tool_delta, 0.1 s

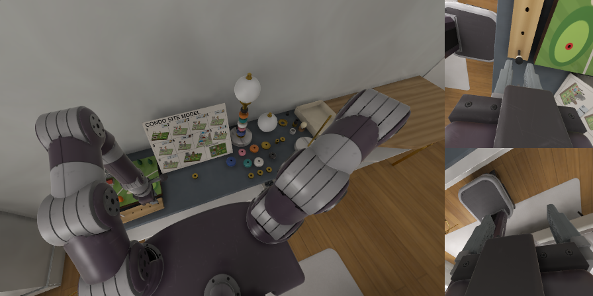R 298 729 246, 0 100 1, 100 0 9, 94. L -311 768 238, 0 100 1, -37 -1 93, 23. Base. Camera 868, 0 83 56, 100 0 0

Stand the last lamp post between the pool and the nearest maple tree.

R500500500500500500500 L503500511499500499500 B500500500
